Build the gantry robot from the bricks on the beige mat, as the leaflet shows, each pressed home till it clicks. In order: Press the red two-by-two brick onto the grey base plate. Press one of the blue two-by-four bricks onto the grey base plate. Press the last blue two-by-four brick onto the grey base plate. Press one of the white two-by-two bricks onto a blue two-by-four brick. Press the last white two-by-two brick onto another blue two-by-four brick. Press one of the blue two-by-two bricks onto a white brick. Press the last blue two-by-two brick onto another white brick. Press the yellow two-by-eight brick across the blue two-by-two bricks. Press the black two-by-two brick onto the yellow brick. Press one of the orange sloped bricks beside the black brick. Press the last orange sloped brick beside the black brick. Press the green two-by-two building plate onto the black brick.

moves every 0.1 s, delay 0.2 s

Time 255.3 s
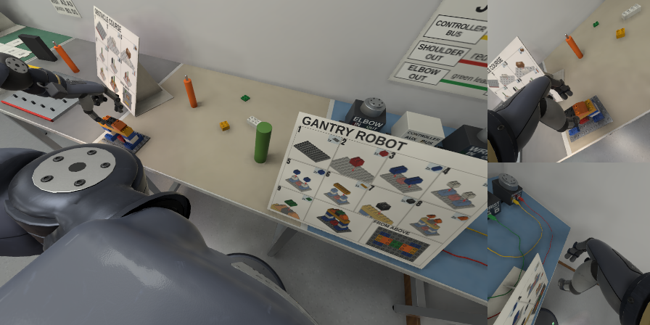C556 R619558277500600498590499457046t515516624i523577625m506577626r490540566l478539560e619507212 L393604362502600501454501411047t515484624i523422625m506423626r490460566l479461560e379534265 E537556

Lt500521500i495479500m499530469
Lt500523498i494481498m500525460
Lt500517497i494486497m501514468
hold
Lm501502493
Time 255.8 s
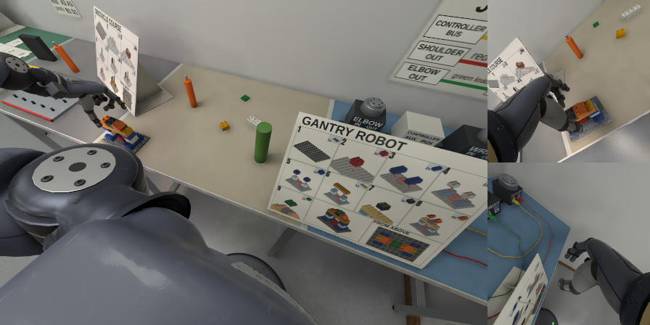C556 R619558277500600498590499457046t515516624i523577625m506577626r490540566l478539560e619507212 L394604362502600501454501411061t515504625i519402626m505453595r490460566l479461560e379534265 E537556

Li500499500m500500495
L501500500t500496501i500510501
L507501502t500488502i500511502
L515502506500501500500t500488501i500512501
L529504512500503500500t500488499i500512492
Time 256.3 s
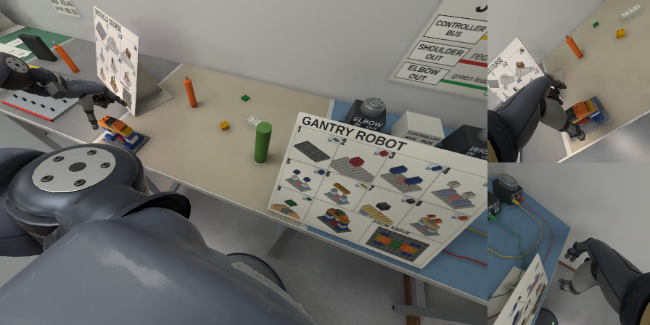C556 R619558277500600498590499457046t515516624i523577625m506577626r490540566l478539560e619507212 L394604362502600501455501411070t515512623i515397624m506456575r490460566l479461560e379534265 E537556

L542506518500503501500t500490494i500512489
L551508522500503501500t500489487i501512483
L556508523500504500500t501489484i500503492
L558508524500504500500t500496491i501503494e510494544
L557508524500504500500t500497495i500500499e512499546
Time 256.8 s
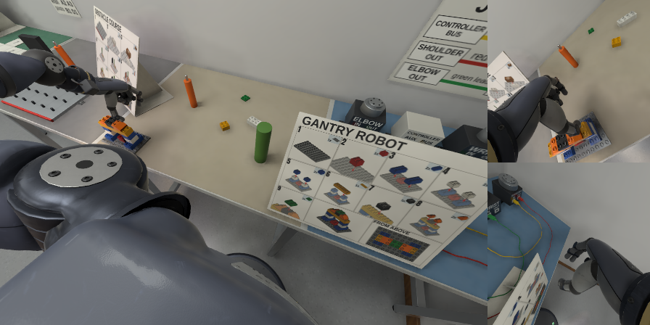C556 R619558277500600498590499457046t515516624i523577625m506577626r490540566l478539560e619507212 L410606369501600500451501413039t515491619i515419614m506456575r490460566l479461560e380531277 E537556

L557509525500504500500t500495500i501506499m500500498r500500499l500500499
L556510527501504500500t500497497i500501499m500500499r499500500l500501500
L554511529501504500500t500495499i501505497m500500499r500500499l500500499
L553511531500504500500t500501498i500498499m500500501r500500501l500500501
L551512534500504500500t500501499
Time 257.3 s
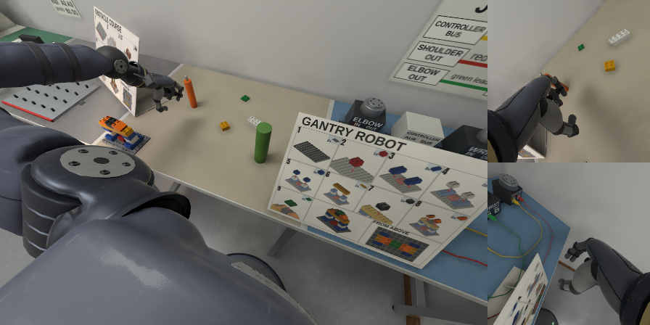C556 R619558277500600498590499457046t515516624i523577625m506577626r490540566l478539560e619507212 L441611382501600500444500417027t516483609i516424609m506456573r490460566l479461559e386534301 E537556

L550514535501504500500
L549514536501504500500
L549514537501504500500
L548514537501504501500r500500499
L548515537501504501500e552532532
